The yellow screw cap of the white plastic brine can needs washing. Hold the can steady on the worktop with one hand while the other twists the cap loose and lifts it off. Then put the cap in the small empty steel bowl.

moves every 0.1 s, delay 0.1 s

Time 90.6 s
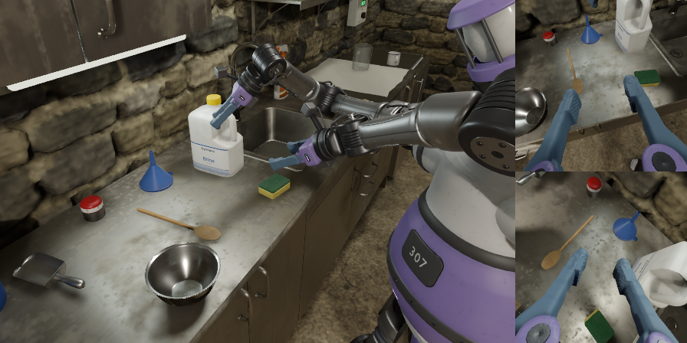C533 R471609485433575501501500600050e555613531 L515612440437553557560486579060e574545342

R506488552500508498534
R505488559500510498500
R503490562500511498500
R501493562500511499500
R500495557500510500500
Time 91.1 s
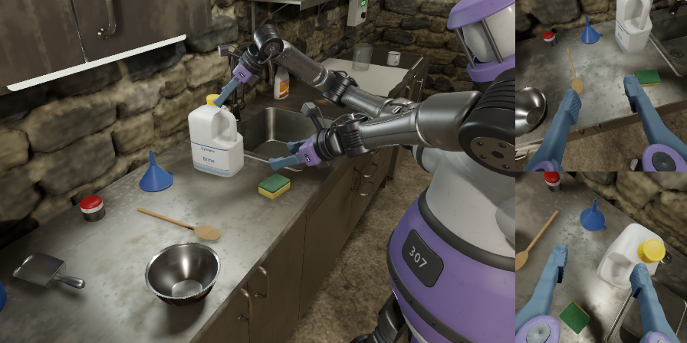C533 R473603516437577512519500598085e566607538 L515612440437553557560486579060e574545342

R499497550501509500500
R498498536501506500500
R498499522500504500500
R500499510
hold
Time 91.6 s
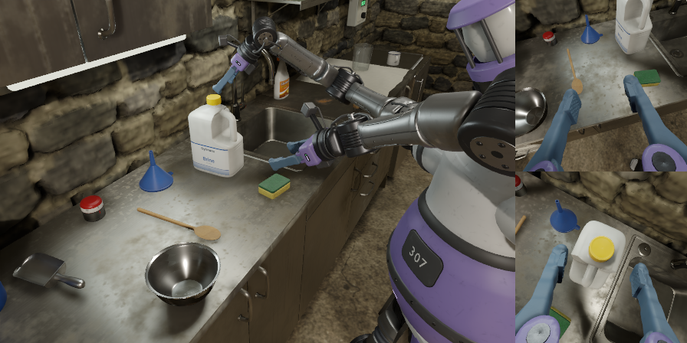C533 R472602537439577519531500595085e570605540 L515612440437553557560486579060e574545342

R500500500
hold
hold
hold
R499502500
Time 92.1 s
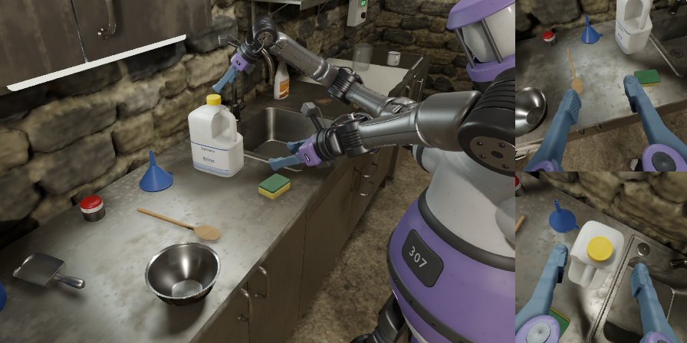C533 R472602537439577520531500595085e570605540 L515612440437553557560486579060e574545342

R497506500500500500490
R493511502
R489516503
R486521504
R485523505
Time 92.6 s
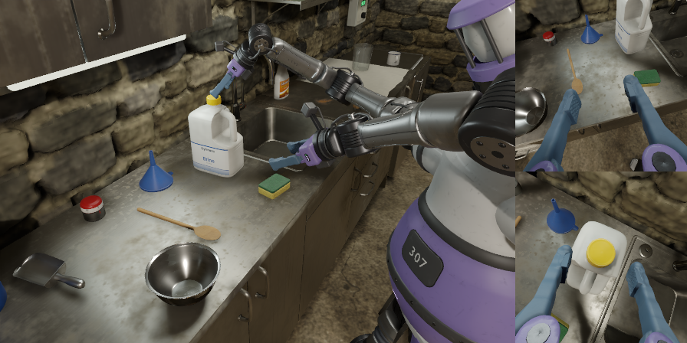C533 R468608538439577520531500595075e570605540 L515612440437553557560486579060e574545342

R486521506
R488517505
R492512503
R495508501
hold
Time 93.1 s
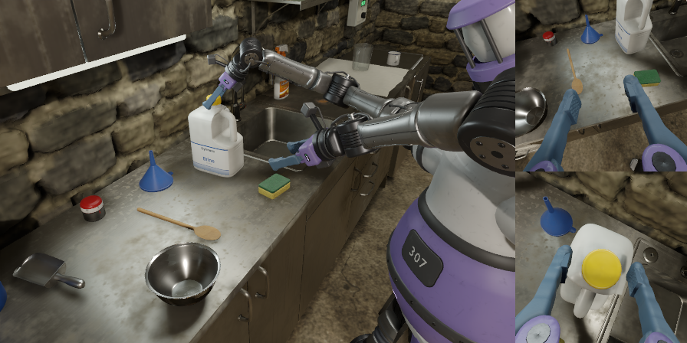C533 R462617540439577520531500595075e568608539 L515612440437553557560486579060e574545342

hold
R501500500500500500460
R500500500500500500460
R500500500500500500460
hold
R500500500500500500460
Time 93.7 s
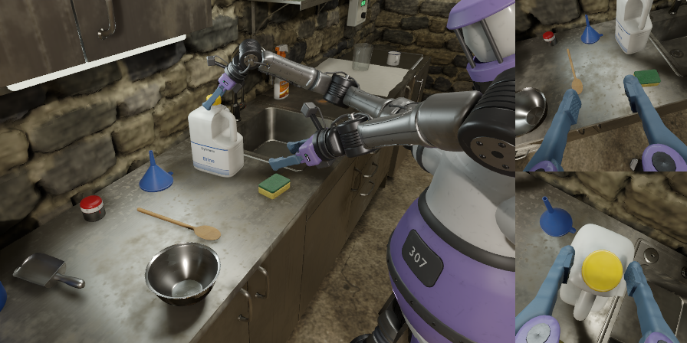C533 R461618540439577520531500595059e568608539 L515612440437553557560486579060e574545342

R500500500500500500490
R500499499500500500490
R500497499500500500490
R500494499
R500490500
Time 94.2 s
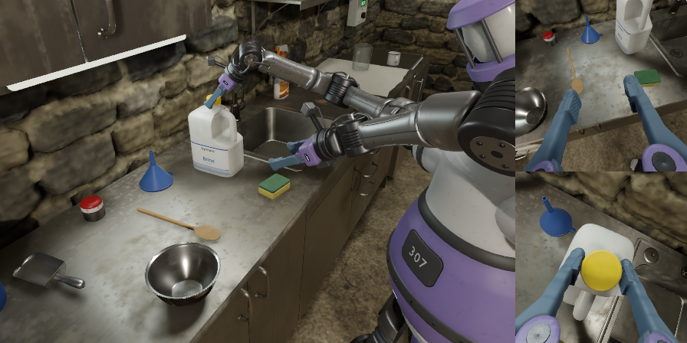C533 R461618540439577520531500595044e568608539 L515612440437553557560486579060e574545342

R501486500
R502485499
R503485498
R502488499
hold
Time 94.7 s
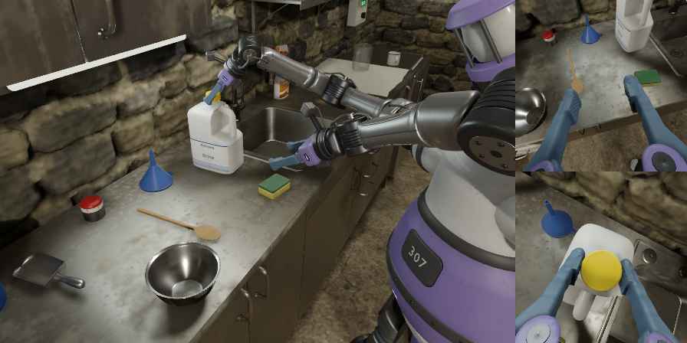C533 R461614540439577519531500595044e565609538 L515612440437553557560486579060e574545342

hold
hold
hold
hold
R502495499
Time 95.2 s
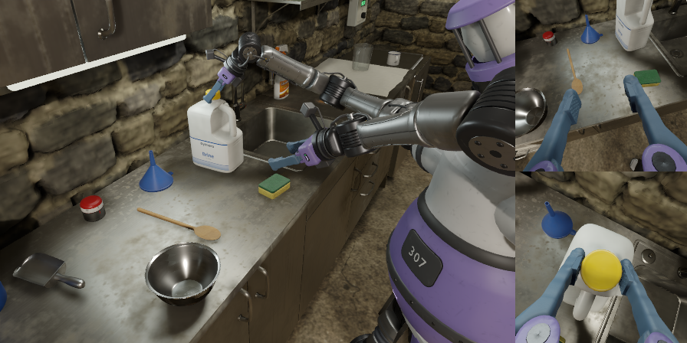C533 R461613540439577520531500595044e565609538 L515612440437553557560486579060e574545342

R503495498
hold
hold
hold
R501494496 L499502502501501501500
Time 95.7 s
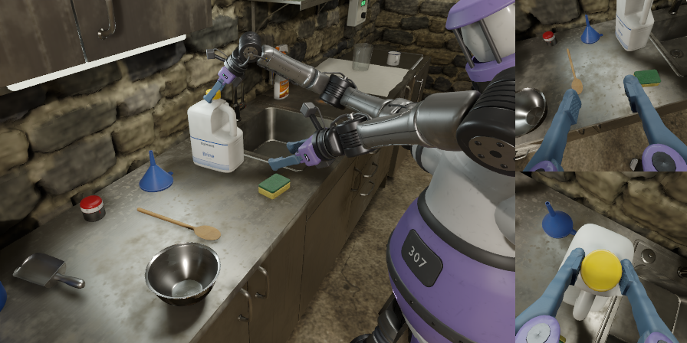C533 R462613540439577520531500595044e565609538 L515612440437553557560486579060e574545342

R501492491 L496505506502501503500
R499491482500499500500 L492511511503503505500
R498491474 L488515516503505508500
R496491463500498500500 L485519520504507511500
R496491454500497500500 L485520523504508512500
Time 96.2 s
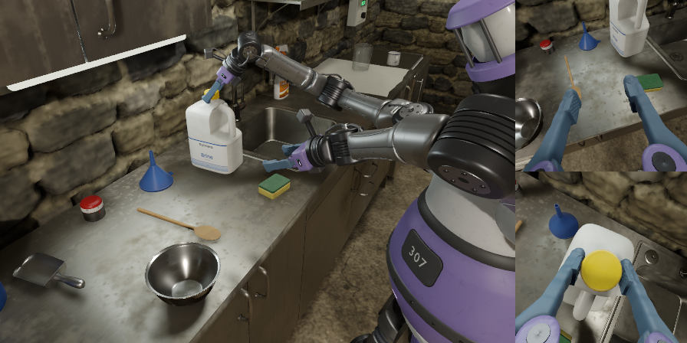C533 R461610533439577519530500595044e562610536 L511617445436546562565488575060e565555342

R497492446500497500500 L488518521503508511500e478543505
R501494443500497500500 L491513517502508510500e485535504
R508495442500497500500 L495508510502506508500e491523502
R514496444500497500500 L499505505501503505500e495514501
R520497446500497500500 L500501502
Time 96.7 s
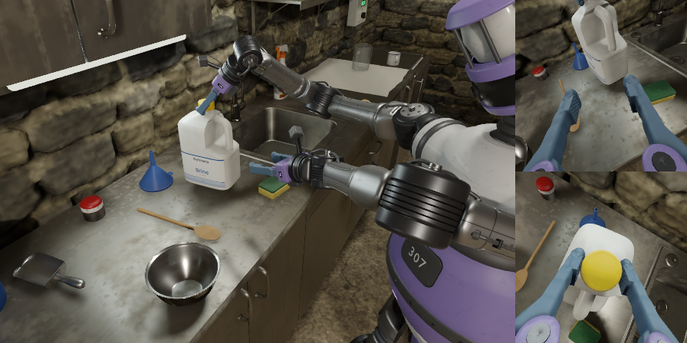C533 R461609504438577517525499597044e551613529 L504626456439531572576498565060e555576344

R525499449499497500500
R525503457499497500500 L501499499
R521508465500497500500
R515511476
R510512484500499499500
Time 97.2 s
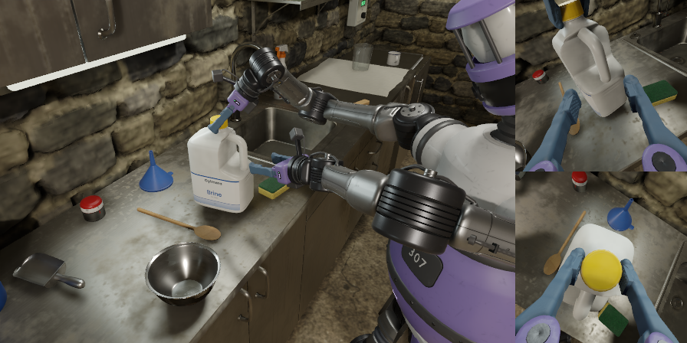C533 R473611479437577513520500598044e546616524 L504626456439530573576500564060e554577344

R506511493
R504509498
R502504500
R500503499500500501520
hold
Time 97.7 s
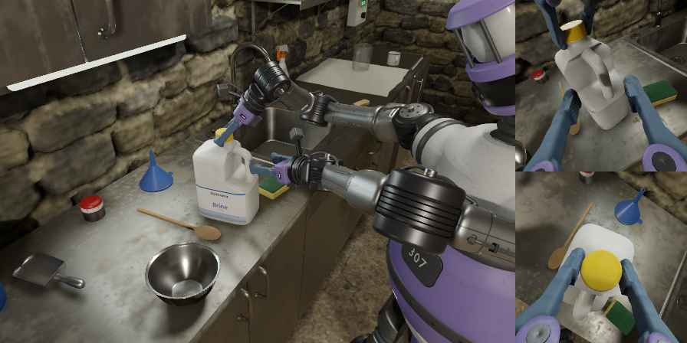C533 R476618475437577512519500598044e547618525 L504626456439530573576500564060e554577344

hold
hold
hold
hold
hold
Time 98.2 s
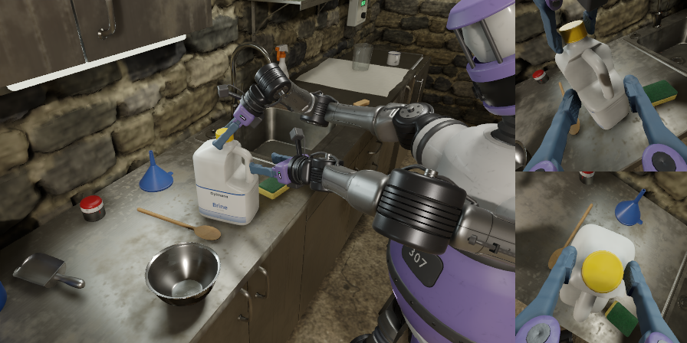C533 R475618475437577512519500598064e548619525 L504626456439530573576500565060e554577344

hold
R500501501
R499502501
R499501501
hold
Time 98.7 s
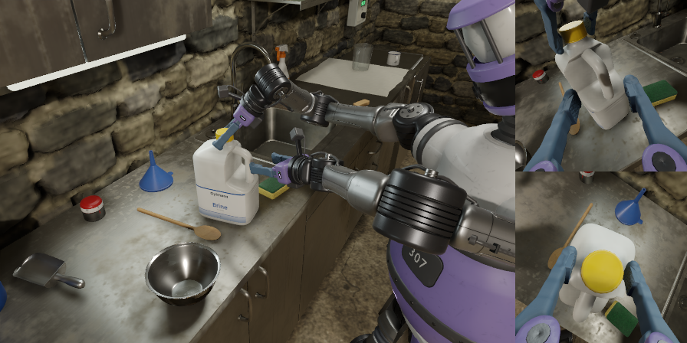C533 R475619475437577512519500598064e548619525 L504626456439530573576500564060e554577344

hold
R501497500499501498514 L500500501
R501495500497502495500e494494496 L499501503501499501500
R501492499493506491500e490487494 L496504507502498502500
R501489499489511488500e487481492 L492507512502498502500
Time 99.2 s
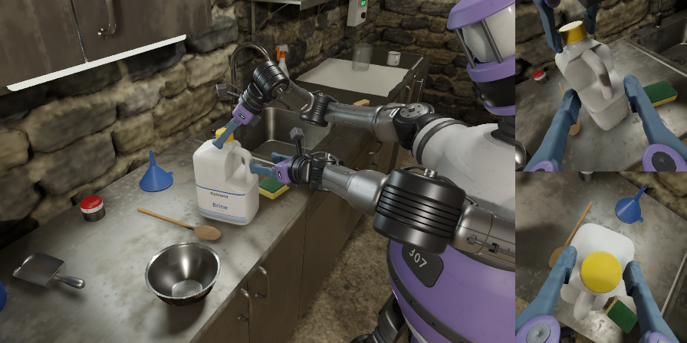C533 R475618475440579512521501598066e547618524 L504626457438529573576500565060e554578345

R502490499485519486500e488476493 L488508516
R502492500482527485500e490472494 L485508519
R502495500482534486500e494472496 L484508520e499520517
R502498499483539488500e498472498 L484508519501500500500e496531514
R502500499485542489500e500472498 L487508516e495542507
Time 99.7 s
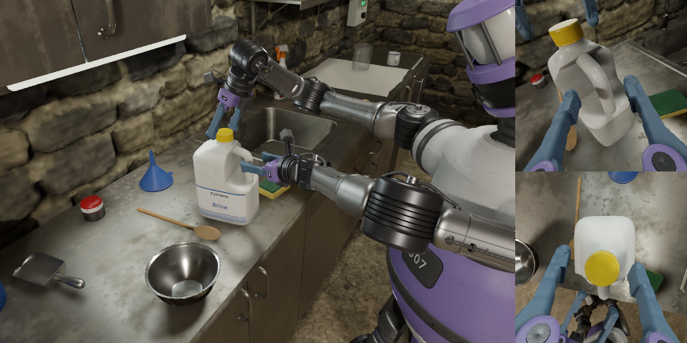C533 R476613475464593506555516582078e541604520 L498630465436527572575500566060e553587354

R502500500488543489500e500473497 L490506513e497552502
R502500499490543489500e500472495 L493504508e500546501
R502501499492544489500e500474495 L496502502500500500492e500531499
R502504500495545491500e499482495 L498500500e500515498
R501508500497546493500e501489497
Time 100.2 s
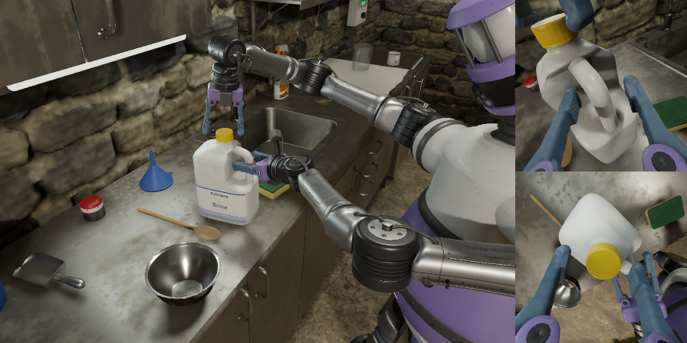C533 R478613474492600501600508502078e541589518 L492633472436527572575500566060e552609356

R501512500498543496500e500496499
R500512500499536498500e501501501
R500509500500526499500
R500505500500516500500
R500503500500507500500
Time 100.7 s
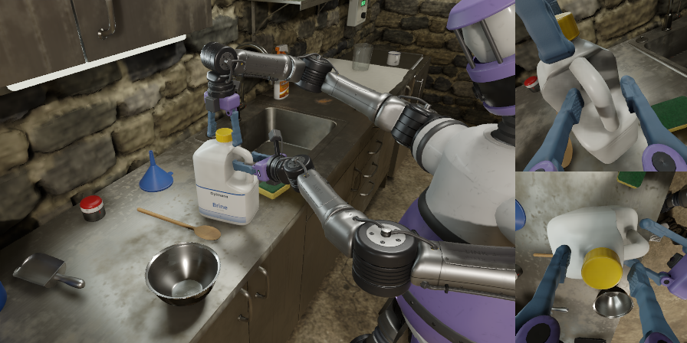C533 R478618474500600500576500435078e541587518 L491633472436527572575500566052e552610356

hold
hold
hold
R500500500500500501460 L500500500500500500460
R500500500500500500460 L500500500500500500460
R500499500500500500460 L500500500500500500460
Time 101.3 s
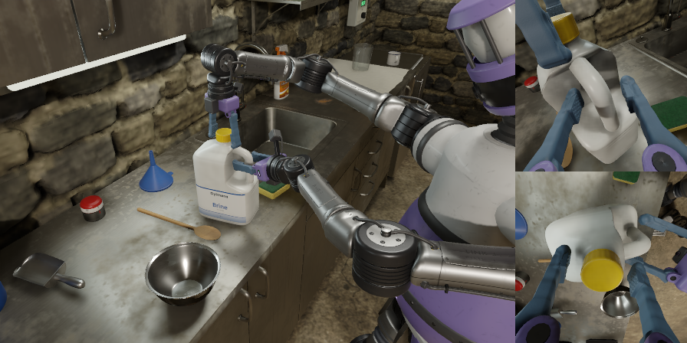C533 R478619474500600500572500430078e541587518 L491633471436527572575500566052e552610356

R500500500500500500460 L500500500500500500460
R500500500500500500460 L500500500500500500475
R500499501500500500490
R500499501501500501490
R500499501501500501490
